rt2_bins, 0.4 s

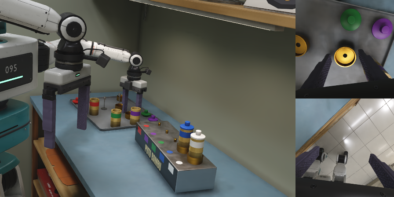R 424 -121 260, 0 0 -100, 0 -100 0, 128. L 231 715 30, -1 0 -100, 95 -31 -1, 70. Base. Camera 911 -870 637, -34 89 -29, 92 38 9

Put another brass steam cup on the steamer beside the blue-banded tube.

0 128 128 128 128 128 128 0 128 128 131 128 128 128 169 128 128 128
